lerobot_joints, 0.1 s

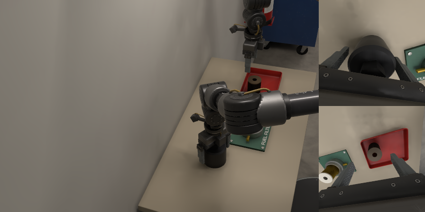R joints 114 29 -117 138 -64 4 -148, 379 -205 180, 0 0 -100, -30 -95 0, 90. L joints 92 18 -117 94 -63 0 118, 520 160 41, 0 0 -100, -74 -67 0, 110. Torso joints 809. Camera 493 1133 1187, 16 -72 -68, -99 -12 -10
{"right_j1.pos": 114.5, "right_j2.pos": 28.8, "right_j3.pos": -117.4, "right_j4.pos": 137.5, "right_j5.pos": -64.4, "right_j6.pos": 3.8, "right_j7.pos": -147.9, "right_grip.pos": 82, "left_j1.pos": 91.8, "left_j2.pos": 18.4, "left_j3.pos": -117.3, "left_j4.pos": 94.1, "left_j5.pos": -63.2, "left_j6.pos": -0.1, "left_j7.pos": 117.6, "left_grip.pos": 100, "t1.pos": 808.6}

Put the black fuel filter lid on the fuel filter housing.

{"right_j1.pos": 114.4, "right_j2.pos": 28.8, "right_j3.pos": -117.4, "right_j4.pos": 137.5, "right_j5.pos": -64.4, "right_j6.pos": 3.8, "right_j7.pos": -147.9, "right_grip.pos": 82, "left_j1.pos": 91.8, "left_j2.pos": 18.4, "left_j3.pos": -117.2, "left_j4.pos": 94.1, "left_j5.pos": -63.2, "left_j6.pos": -0.1, "left_j7.pos": 118.0, "left_grip.pos": 64, "t1.pos": 808.6}
